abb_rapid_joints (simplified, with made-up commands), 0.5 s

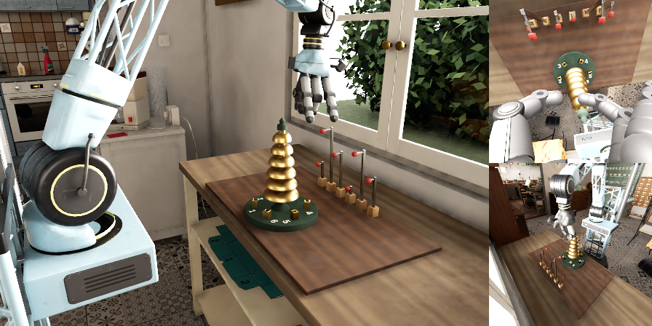R joints -11 24 1 89 0 74 119, 692 139 300, -13 -2 -99, -29 -96 5, 23, tips 0 -24 158, 30 125 157, 0 22 160, -30 116 164. Torso joints 420. Base. Camera 41 -703 529, 45 83 -33, 88 -48 -2
MoveAbsJ [-11.1,24.0,1.3,89.5,0.2,73.8,119.3], v10, fine, tool0;
g_MoveTo 23.1;
Set_thumb [0.0,-24.1,157.5];
Set_index [30.3,124.9,156.8];
Set_middle [0.0,22.2,159.8];
Set_ring [-30.3,116.0,164.4];
Set_torso [420.2];
Set_base [0.0,0.0,0.0];

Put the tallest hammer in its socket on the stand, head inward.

MoveAbsJ [-12.5,38.3,2.7,70.3,-2.3,81.6,111.3], v300, fine, tool0;
g_MoveTo 23.9;
Set_thumb [0.0,-24.4,157.6];
Set_index [30.3,124.8,156.5];
Set_middle [0.0,22.8,159.9];
Set_ring [-30.3,122.9,159.0];
Set_base [-0.1,0.0,0.0];
